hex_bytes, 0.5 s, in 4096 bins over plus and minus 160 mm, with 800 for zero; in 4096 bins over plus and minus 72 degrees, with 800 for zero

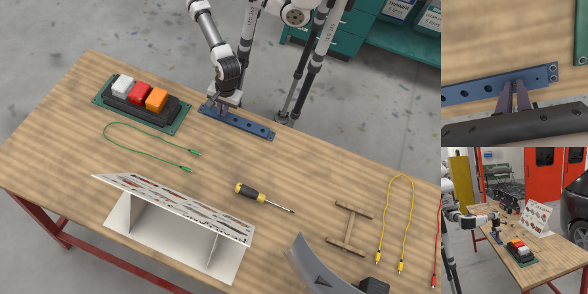R 94 1075 790, 1 100 0, -92 0 39, 10. Base. Camera 1106, 7 86 51, 100 -8 0

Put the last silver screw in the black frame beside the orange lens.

8007FD7DC800800800F02800800800
